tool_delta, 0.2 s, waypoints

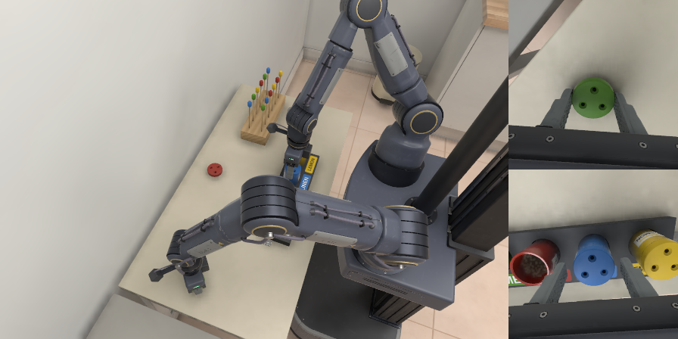R 147 922 697, 0 100 0, 36 0 93, 70. L -148 999 343, 0 100 0, -35 0 94, 53. Base. Camera 1023, 2 80 60, 100 -2 0

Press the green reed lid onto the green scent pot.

R509496480500500500500 L474512480499500508490 B499500500
